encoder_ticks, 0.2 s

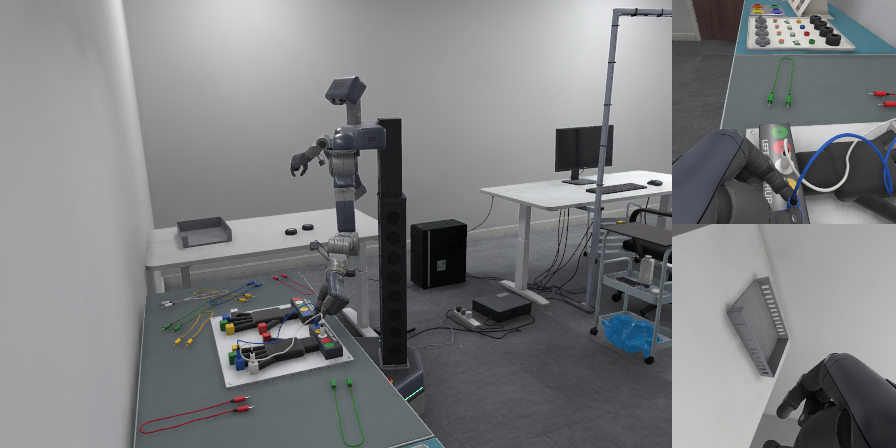R joints 101 47 -45 136 53 -100 -37, 321 -447 1074, 20 -61 -76, 95 31 0, 11, tips 15 28 124, 15 65 125, 6 44 74, -10 40 66, -21 39 59. L joints 91 21 -6 81 8 -53 48, 168 747 834, 55 28 -79, 50 -86 5, 0, tips 15 -36 125, 16 -57 126, 7 -45 63, -10 -43 56, -22 -42 51. Torso joints 581. Base. Camera 71 2061 1451, 2 -97 -25, -100 -1 -4
3198,2583,1532,3599,2650,914,1624,11,15,28,124,15,65,125,6,44,74,-10,40,66,-21,39,59,3085,2283,1982,2969,2134,1444,2590,0,15,-36,125,16,-57,126,7,-45,63,-10,-43,56,-22,-42,51,581,0,0,2048

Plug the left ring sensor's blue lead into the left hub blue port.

3197,2585,1533,3600,2650,914,1626,11,15,28,124,15,65,125,6,44,74,-10,40,66,-21,39,59,3083,2284,1982,2966,2132,1442,2591,0,16,-57,117,20,-37,117,7,-45,64,-10,-43,56,-21,-41,51,581,0,0,2048
